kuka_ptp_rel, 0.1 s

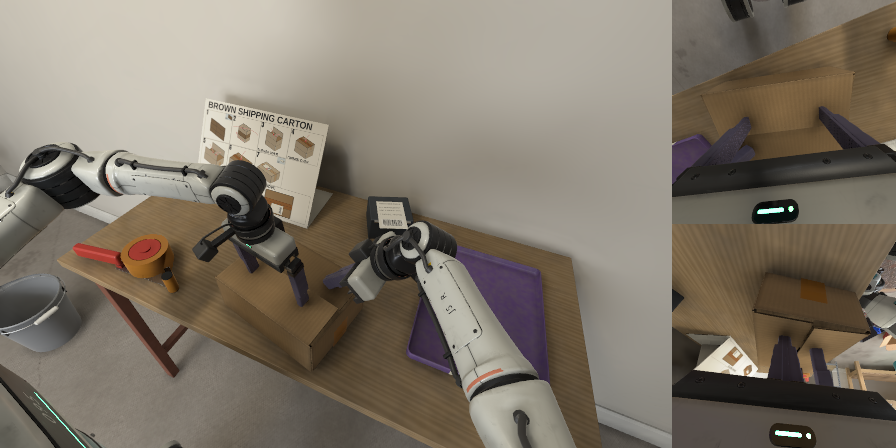R joints 108 40 -110 80 -42 62 120, 547 -97 121, 3 63 -78, -100 4 -1, 0. L joints 105 11 -90 85 96 -91 69, 486 -4 122, 15 -1 -99, 8 100 0, 127. Torso joints 229. Base. Camera 201 -299 642, 65 37 -67, 51 -86 3

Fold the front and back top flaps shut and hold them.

R: PTP_REL {A1 -2.95, A2 2.94, A3 2.35, A4 0.58, A5 3.10, A6 -1.18, A7 -3.73}
R: GRIP(40.0)
L: PTP_REL {A1 -0.22, A2 0.04, A3 -0.10, A4 -0.02, A5 -0.15, A6 0.17, A7 -0.07}
L: GRIP(127.6)
